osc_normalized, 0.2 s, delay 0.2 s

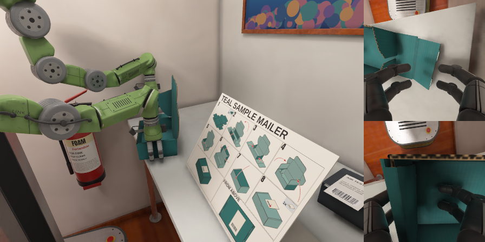R 439 37 1, 1 3 -100, 10 99 3, 50, tips 18 -33 131, 18 33 131, -18 33 132, -18 -33 132. L 486 372 77, -3 -24 -97, -2 97 -24, 49, tips 19 33 132, 18 -33 132, -18 -33 132, -18 32 132. Base. Camera 375 -710 490, 22 88 -42, 96 -27 -7

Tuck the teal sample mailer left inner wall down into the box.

[0.000, 0.000, 0.000, 0.000, 0.000, 0.000, 0.22, 0.000, 0.000, 0.000, 0.000, 0.000, 0.000, 0.000, 0.000, 0.000, 0.000, 0.000, 0.000, 0.002, 0.003, -0.026, -0.004, -0.015, -0.048, 0.21, 0.000, 0.000, 0.000, 0.000, 0.000, 0.000, 0.000, 0.000, 0.000, 0.000, 0.000, 0.000, 0.000, 0.000, 0.000]
